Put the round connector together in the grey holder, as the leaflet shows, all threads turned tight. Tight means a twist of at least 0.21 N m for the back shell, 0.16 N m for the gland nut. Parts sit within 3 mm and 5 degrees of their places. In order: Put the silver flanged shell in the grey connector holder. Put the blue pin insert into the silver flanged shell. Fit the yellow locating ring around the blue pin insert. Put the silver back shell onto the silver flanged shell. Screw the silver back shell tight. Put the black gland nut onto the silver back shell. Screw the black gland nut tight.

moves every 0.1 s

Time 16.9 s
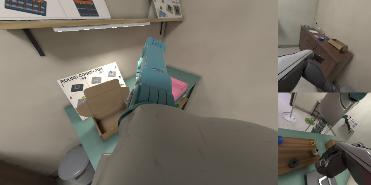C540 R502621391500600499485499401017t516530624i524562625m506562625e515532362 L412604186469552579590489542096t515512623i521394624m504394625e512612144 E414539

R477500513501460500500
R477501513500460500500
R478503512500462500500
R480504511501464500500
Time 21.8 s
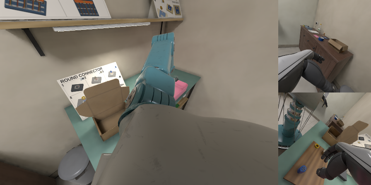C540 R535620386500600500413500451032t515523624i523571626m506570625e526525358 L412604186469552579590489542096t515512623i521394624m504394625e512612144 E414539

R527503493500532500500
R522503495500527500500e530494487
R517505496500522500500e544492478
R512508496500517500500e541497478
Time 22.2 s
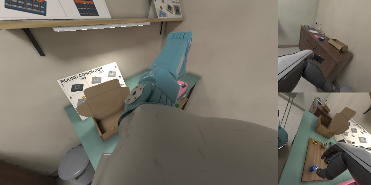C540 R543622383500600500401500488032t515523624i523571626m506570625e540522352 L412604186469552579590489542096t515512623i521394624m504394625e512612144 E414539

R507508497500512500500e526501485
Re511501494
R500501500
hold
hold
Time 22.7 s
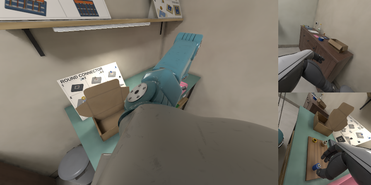C540 R544624383500600500400500495032t515523624i523571626m506570625e547523348 L412604186469552579590489542096t515512623i521394624m504394625e512612144 E414539

R499504500500508500500
R499509500500515500500e511501492
R500514500500513500500e519507488
R500517501500507500500e521513487
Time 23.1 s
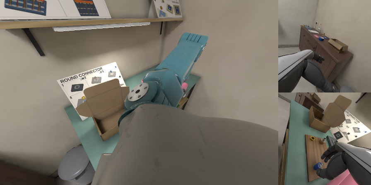C540 R544628383500600500401500510032t515523624i523571626m506570625e551524345 L412604186469552579590489542096t515512623i521394624m504394625e512612144 E414539

R500512501e512510493
Re504503497
hold
hold
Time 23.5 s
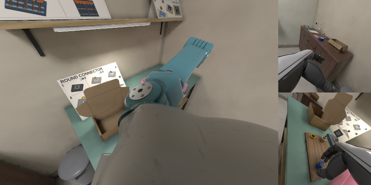C540 R544631383500600500401500513032t515523624i523571626m506570625e554527344 L412604186469552579590489542096t515512623i521394624m504394625e512612144 E414539

Rt500502500i500497500m500497500
Rt500508500i500491500m500491500
Rt500511500i500488500m500488500
Rt500510501i500494500m500494500
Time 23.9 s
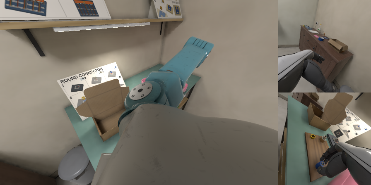C540 R544631383500600500401500513015t515531624i524562626m506561626e554527344 L412604186469552579590489542096t515512623i521394624m504394625e512612144 E414539

Rt500503500i500495499m500495499
Rt500501499m500498499
Rt501507497i499494498m500495498
Rt502514495i499492497m500494497
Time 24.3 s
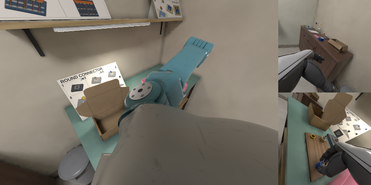C540 R544631383500600500401500513013t515531624i524560625m507559625e554527344 L412604186469552579590489542096t515512623i521394624m504394625e512612144 E414539

R500498500t502515495
R500489500500499500500t501515495i499491497m499493497
R497480500500497500500
R486472503501490500500
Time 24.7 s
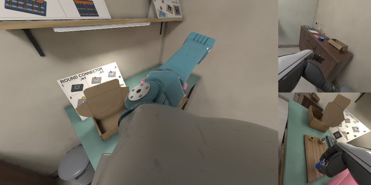C540 R543625383500600500400500509011t515533624i525560625m506558625e554523343 L412604186469552579590489542096t515512623i521394624m504394625e512612144 E414539

R473470507502483501500m500494498
R459478511502477502500
R450488513503473502500
R446494514504471501500
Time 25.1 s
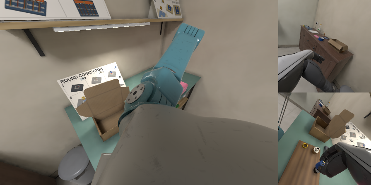C540 R524616388498600504404499473011t515533624i525560625m506558625e544517348 L412604186469552579590489542096t515512623i521394624m504394625e512612144 E414539

R444497514504470501500
R443498514504470501500
R445499514505471501500
R449501513505473501500
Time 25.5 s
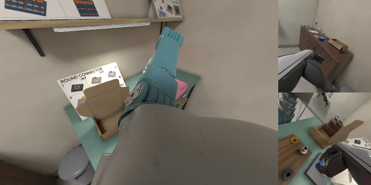C540 R500616395494599509425501434011t515533624i525560625m506558625e531521356 L412604186469552579590489542096t515512623i521394624m504394625e512612144 E414539

R455503512505476500500
R468507508505481501500
R481510505505487501500t502514495i497490497
R492507502503494501500
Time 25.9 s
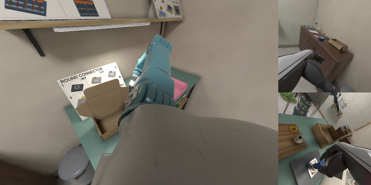C540 R488619398490599514444506417011t515533624i525560625m506558625e522528360 L412604186469552579590489542096t515512623i521394624m504394625e512612144 E414539

hold
R500500500501500500500
hold
hold
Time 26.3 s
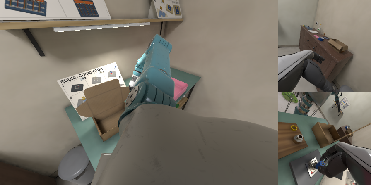C540 R488619398490598515445507417011t515533623i524560626m506558625e521528360 L412604186469552579590489542096t515512623i521394624m504394625e512612144 E414539

R500501501498500501500
R499502501497500501500
R499502501497500501500
R500502501497500501500
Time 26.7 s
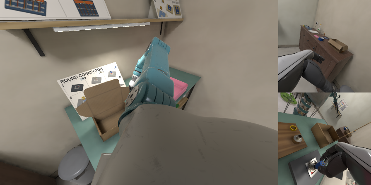C540 R488620398489599511445503417011t515533623i524560626m506558625e520531361 L412604186469552579590489542096t515512623i521394624m504394625e512612144 E414539

R500503501
R500504500499500500500
R500503500
R500502499
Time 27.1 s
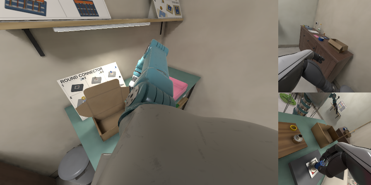C540 R488621398488599509445501417011t515533623i524560626m506558625e519533361 L412604186469552579590489542096t515512623i521394624m504394625e512612144 E414539

R501502498
R502501498
R501501499498500499500
R500501500496500497500
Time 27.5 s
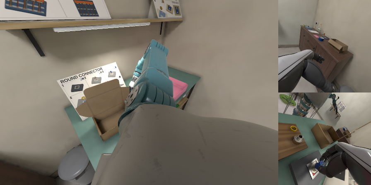C540 R488622398490599507445500417011t515533623i524560626m506558625e519533362 L412604186469552579590489542096t515512623i521394624m504394625e512612144 E414539

R499502502494500495500
R497502504492500494500
R497502505493500495500
R497503504494500496500
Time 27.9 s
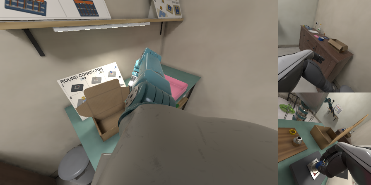C540 R487622399497600497445496417011t515533623i524560626m506558625e513542363 L412604186469552579590489542096t515512623i521394624m504394625e512612144 E414539

R498503502
R499505500
R500506500
R500506500
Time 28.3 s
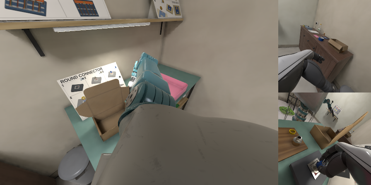C540 R487625399498600495445495417011t516533623i524560626m506558625e509547363 L412604186469552579590489542096t515512623i521394624m504394625e512612144 E414539

R500506500
R500505500
R500503500
hold
hold
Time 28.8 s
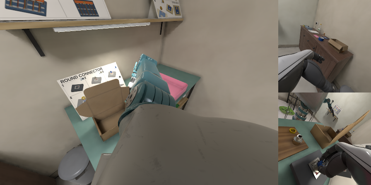C540 R487626399498600495445495417011t516532623i524560626m506558625e508549363 L412604186469552579590489542096t515512623i521394624m504394625e512612144 E414539

R500495500
R500488501
R500484500t503514496i498489496m500495498
R500485500
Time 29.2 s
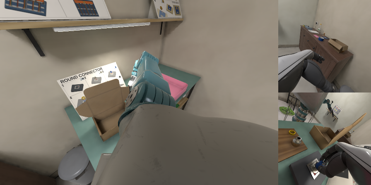C540 R487622399498600495445495417011t516532624i524560626m506558625e511545363 L412604186469552579590489542096t515512623i521394624m504394625e512612144 E414539

R500491500
R500497500
hold
hold
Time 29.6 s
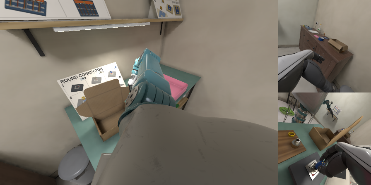C540 R487619399498600495445495417011t516532624i525560625m506558625e512543363 L412604186469552579590489542096t515512623i521394624m504394625e512612144 E414539

R501500499502501501500
R501501498505501503500
R501501498507501504500
R501501498507500504500
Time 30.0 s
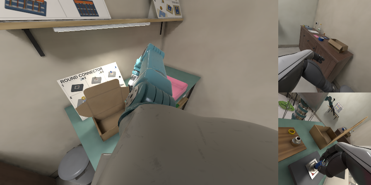C540 R487620399494600503444499417011t516532624i525560625m506558625e515537362 L412604186469552579590489542096t515512623i521394624m504394625e512612144 E414539

R501501498507500504500
R501501498506501504500
R501501499504501503500
R501503499
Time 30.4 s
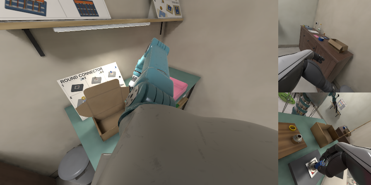C540 R487620399489599511443503418011t516532624i525560625m506557625e520532361 L412604186469552579590489542096t515512623i521394624m504394625e512612144 E414539

R500503500
R500503500
R501502498
R501501498499500500500
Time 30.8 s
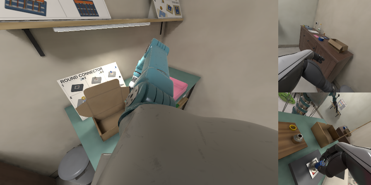C540 R488622398489599510443502418011t516532624i525560625m506557625e520532361 L412604186469552579590489542096t515512623i521394624m504394625e512612144 E414539

R501500499498500499500
R500501500496500497500t501515495i497489496m500497498
R499502502494500495500
R497502504492500494500
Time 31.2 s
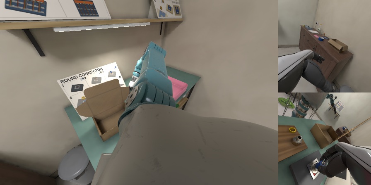C540 R488622398494600503443499418012t516532624i524560625m506558625e517535362 L412604186469552579590489542096t515512623i521394624m504394625e512612144 E414539

R497502504493500495500
R498503503494500496500
R499504502
R499505501499500499500
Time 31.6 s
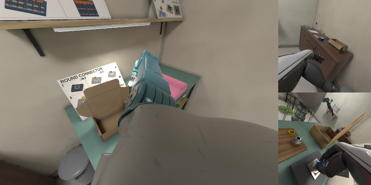C540 R487623399499600496443496418012t516532624i524560625m506558625e511545363 L412604186469552579590489542096t515512623i521394624m504394625e512612144 E414539

R500505500
R500506500
R500506500
R500505500
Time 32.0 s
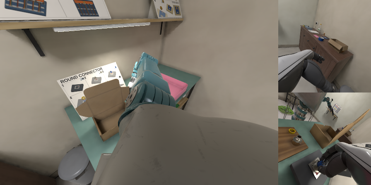C540 R487626399499600496443496418012t516532624i524560625m506558625e510547363 L412604186469552579590489542096t515512623i521394624m504394625e512612144 E414539

R500503500
hold
hold
R500495501
R500488501
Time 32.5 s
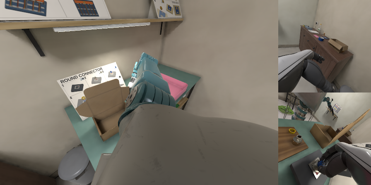C540 R487625399499600496443496418012t516532624i524560625m507558624e510547363 L412605186469552579590489542096t515512623i521394624m504394625e512612144 E414539

R500484500
R500485499
R500491500
hold
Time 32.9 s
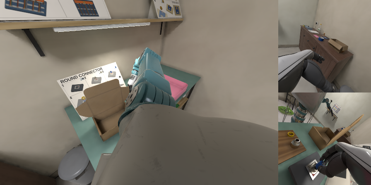C540 R487619399499600496443496418012t516532624i524560625m507558624e512542363 L412604186469552579590489542096t515512623i521394624m504394625e512612144 E414539

hold
hold
R501501499503500501500
R501501498505499503500
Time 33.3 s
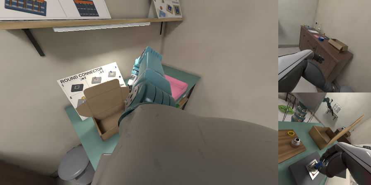C540 R487620399498600499443498418012t516532624i524560625m507558624e513540363 L412604186469552579590489542096t515512623i521394624m504394625e512612144 E414539

R502500498506499504500
R501501498506500504500
R501501498506500504500
R501501498506500504500m500497500e514490497
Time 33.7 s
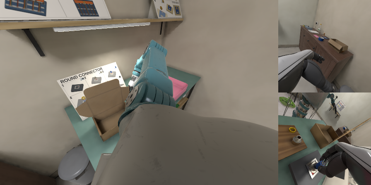C540 R488620398492599508444502417012t516532624i524560625m507558624e518534362 L412604186469552579590489542096t515512623i521394624m504394625e512612144 E414539

R501502499
R500503499
R500503500
R500502499
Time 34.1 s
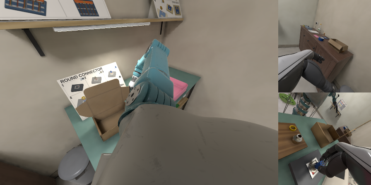C540 R488621398491599510443503418012t516532624i524560626m507558625e520533361 L412604186469552579590489542096t515512623i521394624m504394625e512612144 E414539

R501501499
R502501498
R501501499498500498500
R500501500496500497500
